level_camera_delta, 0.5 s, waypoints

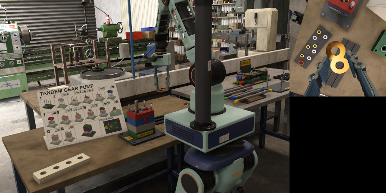R 75 383 1521, 0 100 1, -96 -1 28, 43. Base. Camera 608, -1 27 96, 100 5 0

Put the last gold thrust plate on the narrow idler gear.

R394464373499568500496 B500500500
